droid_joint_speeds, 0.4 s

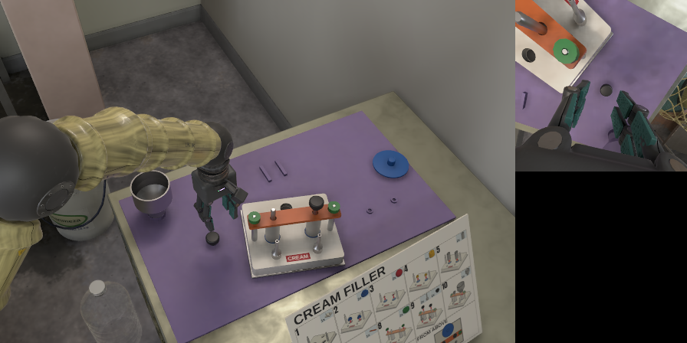R joints 145 8 13 104 -20 -45 122, 741 -170 128, 1 0 -100, -98 20 -1, 48. Torso joints 521. Base. Camera 306 -736 1132, 45 45 -77, 71 -70 0

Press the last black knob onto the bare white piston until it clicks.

[-0.17, -0.07, -0.01, 0.11, -0.05, 0.28, 0.09, 0.57, 0.000, 0.000, 0.000, 0.000]
